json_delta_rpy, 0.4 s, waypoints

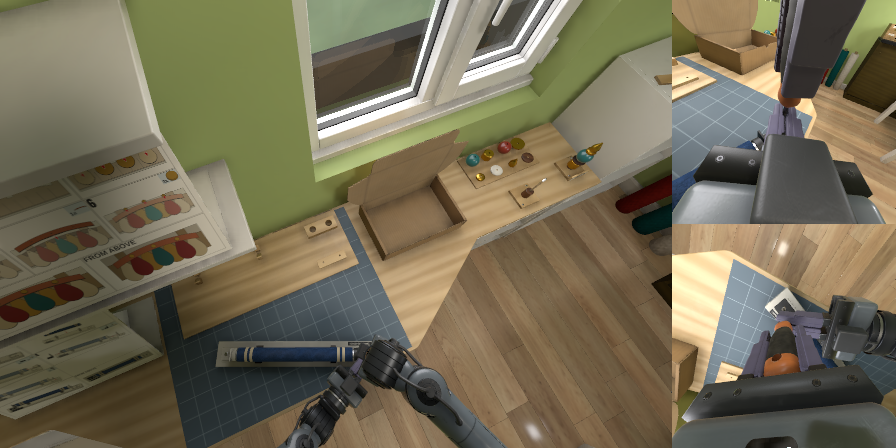R 173 -91 167, 0 0 -100, -88 48 0, 33. L 171 -91 102, 73 -66 -21, -67 -74 -1, 6. Base. Head 0 69. Camera 216 0 987, 36 0 -93, 0 -100 0

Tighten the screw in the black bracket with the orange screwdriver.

{"right": {"position": {"x": -1.0, "y": -0.5, "z": -2.1}, "rotation": {"roll": -0.3, "pitch": 0.2, "yaw": -51.6}, "grip": 0.27}, "left": {"position": {"x": 1.1, "y": 0.4, "z": 0.2}, "rotation": {"roll": -0.1, "pitch": 0.2, "yaw": 0.2}, "grip": 0.08}, "base": {"forward": 0.2, "left": 0.0, "turn_left": 0.0}, "head": {"pan": -0.1, "tilt": -0.1}}
